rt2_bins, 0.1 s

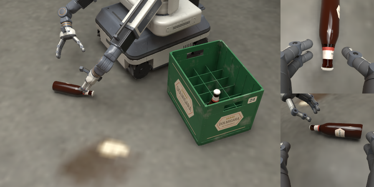R 531 -18 162, 29 83 -47, 88 -43 -21, 126, tips 0 -75 146, 12 74 147, -12 74 147. L 552 200 103, 32 -50 -81, -72 -68 14, 50, tips 0 34 146, 12 -33 147, -12 -33 147. Camera 987 1528 1436, -35 -60 -72, -86 52 -1

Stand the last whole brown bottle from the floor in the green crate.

0 128 128 128 128 128 128 0 128 128 128 128 128 128 128 128 128 127 127 122 128 128 128 165 128 125 128 128 130 128 128 130 128
